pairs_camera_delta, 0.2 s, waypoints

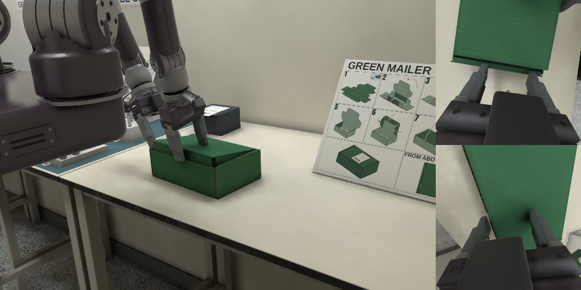R -65 7 1105, 20 87 45, 67 -46 58, 70. L -142 -15 1223, 40 92 -5, -69 27 -67, 69. Base. Camera 448, -6 -95 -32

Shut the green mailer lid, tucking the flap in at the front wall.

R: position x=-2 y=+12 z=+1 rotation rx=-0.2 ry=+0.1 rz=+0.2 grip=-1 | L: position x=+0 y=+4 z=+0 rotation rx=+0.0 ry=-0.2 rz=+0.6 grip=+1 | base forward=+0 left=+0 turn_left=+0.0
